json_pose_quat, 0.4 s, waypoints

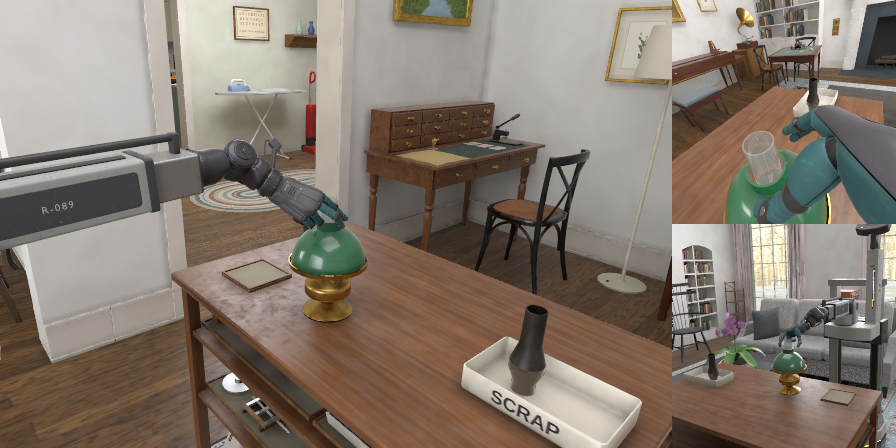R 772 4 1032, 67 19 -72, 27 -96 0, 87, tips 15 -4 122, 24 98 121, 6 99 123, -9 31 78, -18 32 69. Base. Camera 161 -825 1384, 58 74 -34, 79 -61 2
{"arm": {"position": [0.772, 0.004, 1.032], "rotation": [0.051, -0.918, -0.128, -0.372], "gripper": 0.087, "thumb": [0.015, -0.004, 0.122], "index": [0.024, 0.098, 0.121], "middle": [0.006, 0.099, 0.123], "ring": [-0.009, 0.031, 0.078], "little": [-0.018, 0.032, 0.069]}, "base": [0.000, 0.000, 0.000]}

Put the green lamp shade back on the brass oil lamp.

{"arm": {"position": [0.723, -0.009, 1.097], "gripper": 0.093, "thumb": [0.015, -0.007, 0.122], "index": [0.024, 0.101, 0.120], "middle": [0.006, 0.102, 0.123], "ring": [-0.009, 0.032, 0.078], "little": [-0.018, 0.032, 0.071]}}
